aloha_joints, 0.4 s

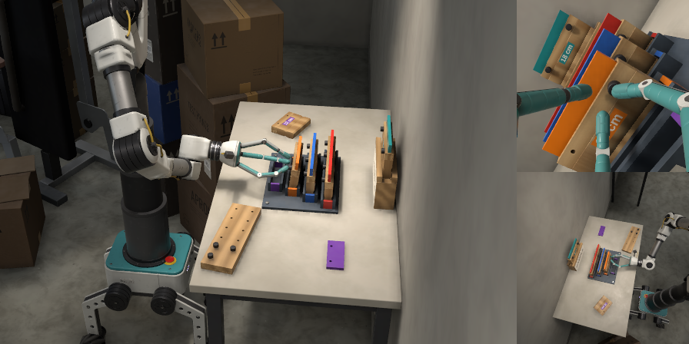R joints 27 48 -96 101 -64 -75 -55, 516 -169 100, 99 0 -11, -11 0 -99, 25, tips 0 -20 199, 16 8 198, -17 10 200. Torso joints 521. Base. Camera 671 -2066 1381, -10 82 -57, 99 13 0
[0.476, 0.835, -1.673, 1.756, -1.117, -1.317, -0.965, 0.14, 0.000, -0.020, 0.199, 0.016, 0.008, 0.198, -0.017, 0.010, 0.200, 0.521, 0.000, 0.000, 0.000]

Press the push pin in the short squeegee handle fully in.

[0.470, 0.969, -1.669, 2.002, -0.940, -1.267, -1.120, 0.17, 0.000, -0.019, 0.199, 0.021, 0.013, 0.204, -0.017, 0.010, 0.200, 0.521, 0.000, 0.000, 0.000]
